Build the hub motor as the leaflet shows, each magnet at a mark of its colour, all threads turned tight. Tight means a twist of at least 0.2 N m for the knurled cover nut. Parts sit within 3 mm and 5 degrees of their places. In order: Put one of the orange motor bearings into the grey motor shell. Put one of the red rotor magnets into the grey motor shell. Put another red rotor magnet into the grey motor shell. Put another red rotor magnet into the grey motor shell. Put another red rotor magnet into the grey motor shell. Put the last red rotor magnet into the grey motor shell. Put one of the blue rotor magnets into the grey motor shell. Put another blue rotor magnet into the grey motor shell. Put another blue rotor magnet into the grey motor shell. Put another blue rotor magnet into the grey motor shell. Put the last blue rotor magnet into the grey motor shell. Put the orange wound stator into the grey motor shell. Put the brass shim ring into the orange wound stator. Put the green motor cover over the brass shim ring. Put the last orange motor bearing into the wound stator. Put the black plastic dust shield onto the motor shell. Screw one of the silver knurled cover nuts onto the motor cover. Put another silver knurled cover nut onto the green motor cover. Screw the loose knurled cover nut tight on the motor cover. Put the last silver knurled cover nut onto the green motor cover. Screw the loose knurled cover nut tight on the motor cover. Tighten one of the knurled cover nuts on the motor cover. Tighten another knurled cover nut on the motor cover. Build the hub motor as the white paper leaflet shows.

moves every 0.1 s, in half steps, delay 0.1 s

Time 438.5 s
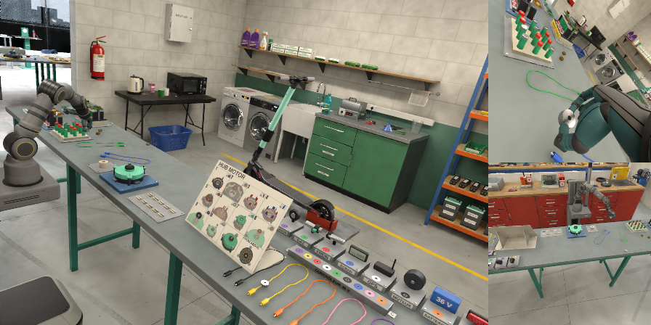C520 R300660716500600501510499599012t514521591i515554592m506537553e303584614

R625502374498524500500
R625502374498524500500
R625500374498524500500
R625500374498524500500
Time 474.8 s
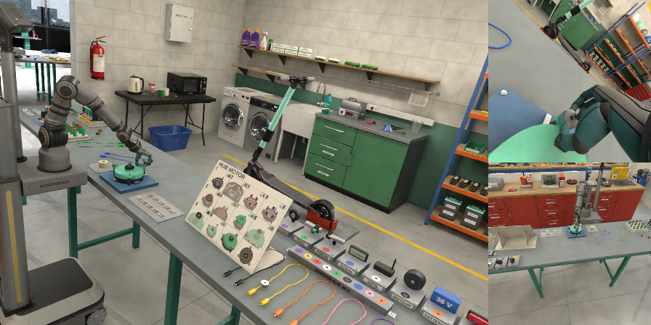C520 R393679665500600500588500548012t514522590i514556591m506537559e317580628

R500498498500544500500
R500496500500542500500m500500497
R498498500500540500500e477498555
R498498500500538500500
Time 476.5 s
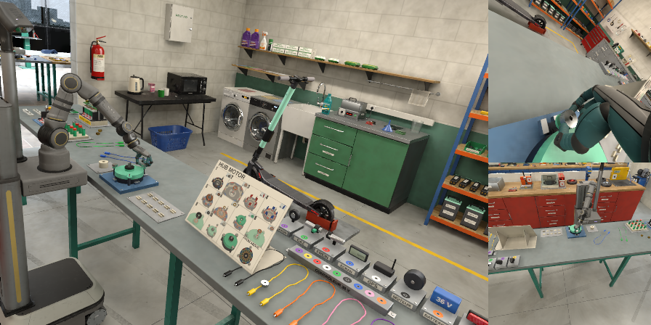C520 R393678665500600500599500487012t515522591i514555592m506538553e309580650

R486498503t500498500i500501500
R486500503t500497500i500501499
R486502503t500497500i500500499
R486502503t499494500i499503499m500499502
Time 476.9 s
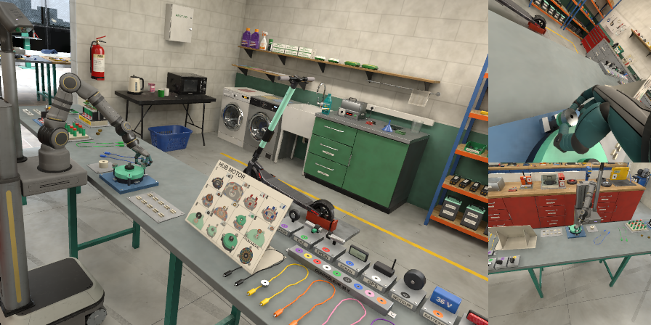C520 R392678665500600500599500487017t514520591i514561593m506538553e308580649

R484502501t498490500i499508498m500499505
R475502489t498490501i499510499m500498506
R465500476t499493501i499508499m500499506
R451500477m500500505
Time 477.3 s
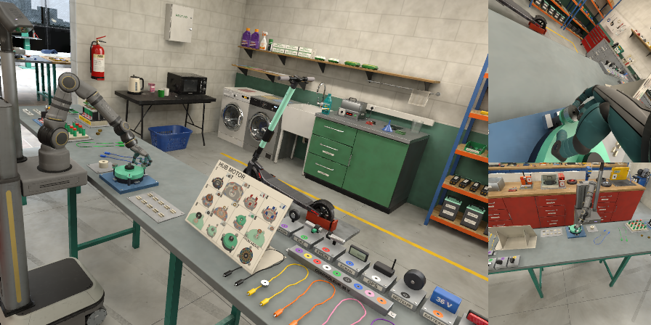C520 R389678665500600500599500487032t513510591i512572592m506536558e307579647

R440500491
R443502515i500497500
R454502536i501495501
R481502549i501493501
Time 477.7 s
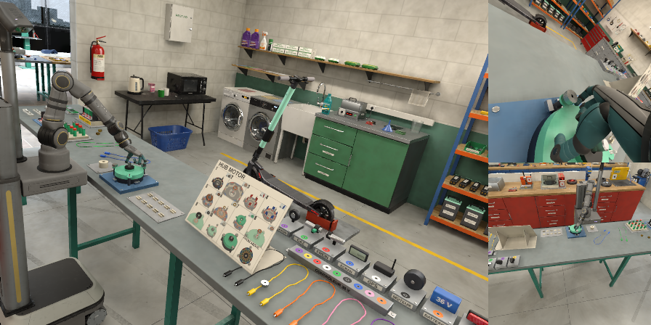C520 R381678663500600500599500486036t512508592i512576592m506537562e303578640

R511502551i501495501
R540504536i501496501
R559504517
R559506489
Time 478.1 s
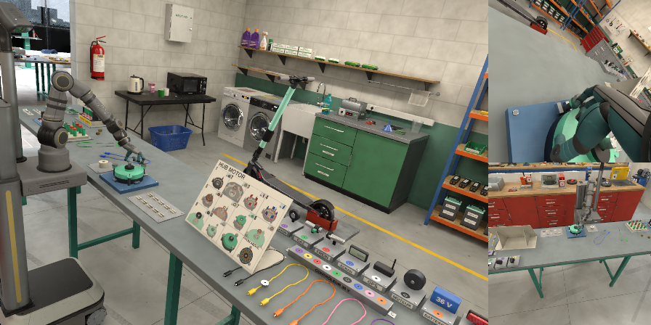C520 R382678670501600500599499486032t513508592i513568592m506537562e304579646

R550506469i500502501
R534504466i499504500
hold
Ri498505500
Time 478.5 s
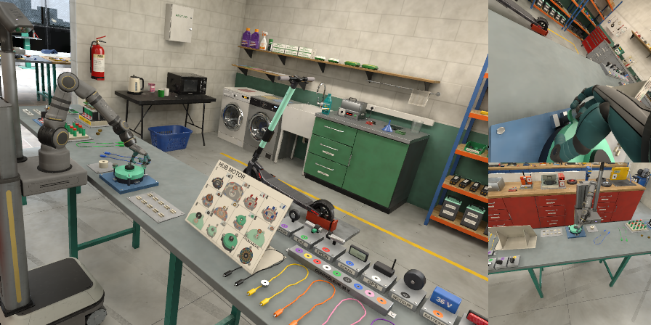C520 R389678668500600500599500488033t513508592i515569592m506537562e307580649

R503500488i498502500
Ri498500500
hold
Ri498498500
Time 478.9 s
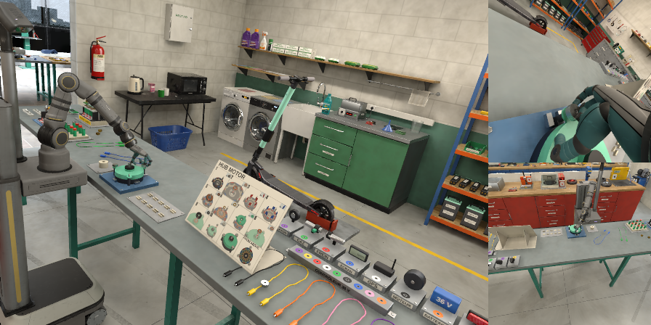C520 R389679666500600500599500487035t512508592i513573593m506537562e307580649

R494500492i499497500
R483500479
R465500476i499497500
R447500483i500495500
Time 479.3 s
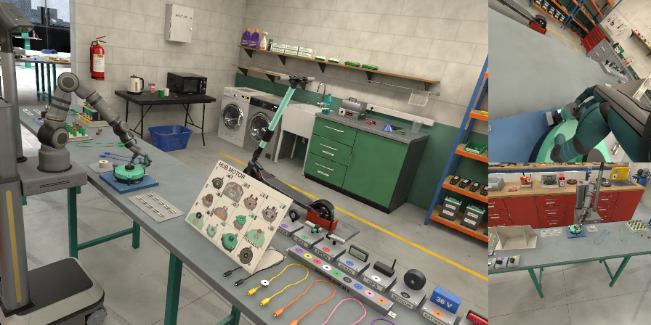C520 R389679664500600500599500487035t512508592i512574593m506537562e306579646

R438500503
R445500527i500493499
R468500544i500493499
R497502552i500496499
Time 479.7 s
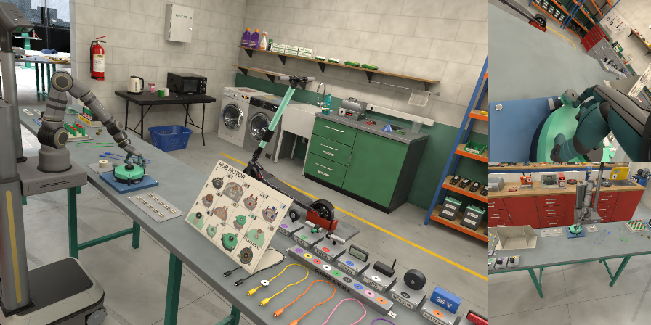C520 R380678664500600500599500486033t512508592i512570592m506537562e303578640

R526504543i500498500
R551506527
R560506503i499502501
R555506477i499504501
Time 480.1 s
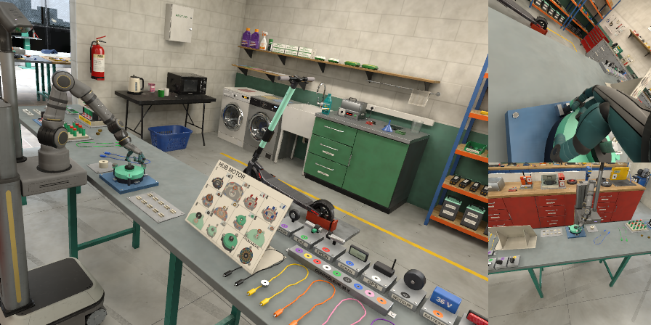C520 R383678670501600500599499486031t513508592i513565592m506537562e305579647

R534506456i499505501
R505504446i499506501
R477502449i497507501
R452504455i495508501
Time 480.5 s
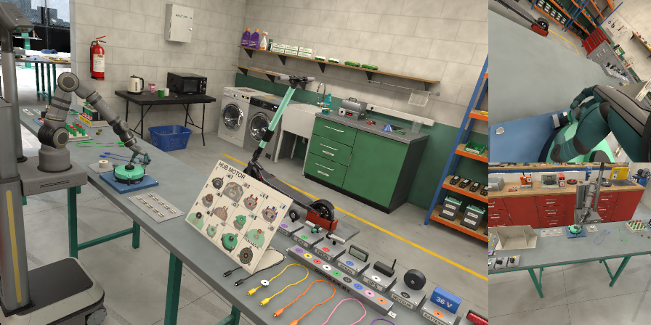C520 R388678668501600500599499489032t513508592i517568592m506537562e306579647

R439504477
R441502519i497491500
R466500542i499491500
R497502552i499492500
